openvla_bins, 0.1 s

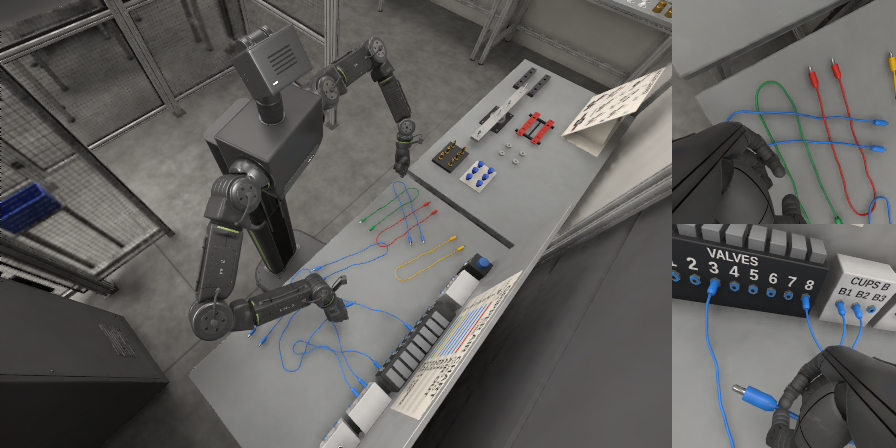R 27 286 1044, 21 7 97, 37 92 -15, 0, tips 15 33 90, 16 45 91, 6 38 53, -9 36 47, -18 35 43. L 266 -200 1267, -37 93 -9, -41 -25 -88, 10, tips 15 -23 90, 14 -56 92, 5 -37 62, -8 -34 55, -18 -33 50. Base. Camera 1160, 2 -46 -89

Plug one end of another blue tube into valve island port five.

138 132 128 136 137 147 1 128 128 128 128 128 128 128 128 128 128 128 128 128 128 128 128 128 128 128 128 128 33 128 128 128 128 128 128 128 128 128 128 128 128 128 128 128 128 128 128
